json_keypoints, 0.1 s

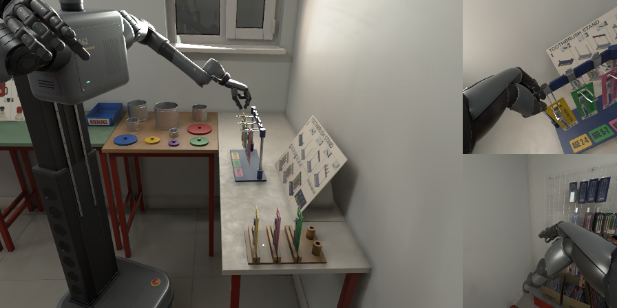R 393 -375 671, 75 11 -65, 45 -80 39, 96, tips 17 -13 122, 29 106 123, 6 107 125, -18 107 121. L 417 565 268, 26 -6 -96, -89 -40 -21, 5, tips 16 -37 124, 24 -58 125, 6 -58 125, -13 -40 66. Base. Camera 828 -818 772, -28 84 -47, 94 33 3
{"right": {"points": [303.0, -387.2, 749.9, 366.8, -327.9, 649.0, 419.1, -421.2, 693.9], "thumb": [16.8, -12.7, 121.9], "index": [29.1, 106.0, 123.5], "middle": [5.6, 107.0, 124.6], "ring": [-18.0, 106.8, 121.1]}, "left": {"points": [386.3, 572.4, 384.2, 406.0, 560.0, 265.9, 428.0, 569.9, 271.1], "thumb": [16.2, -36.5, 123.9], "index": [24.5, -57.8, 124.8], "middle": [5.6, -57.8, 124.9], "ring": [-13.1, -40.2, 66.4]}, "base": [0.0, 0.0, 0.000]}

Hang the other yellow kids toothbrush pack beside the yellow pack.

{"right": {"points": [302.9, -387.9, 749.8, 366.6, -328.6, 649.0, 419.0, -421.9, 693.8]}, "left": {"points": [384.7, 570.2, 398.1, 404.1, 557.6, 279.7, 426.5, 567.7, 285.0], "thumb": [16.3, -36.5, 123.9], "index": [24.6, -57.7, 124.8], "middle": [5.6, -58.0, 124.3], "ring": [-13.2, -40.1, 66.1]}}
